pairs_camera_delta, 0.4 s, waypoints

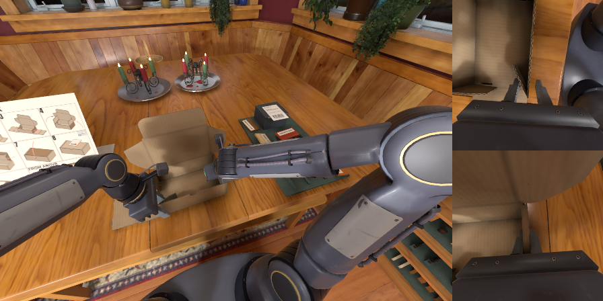R -32 77 624, -20 21 96, 93 -26 25, 9. L -184 171 505, 28 58 76, 35 67 -65, 33. Base. Head -17 46. Camera 1299, 0 -69 -72

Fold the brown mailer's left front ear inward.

R: position x=+2 y=+2 z=+6 rotation rx=+1.6 ry=-0.2 rz=+0.3 grip=-5 | L: position x=-32 y=-43 z=-43 rotation rx=+0.5 ry=-9.5 rz=-10.9 grip=-33 | head pan=+0.2 tilt=+0.0
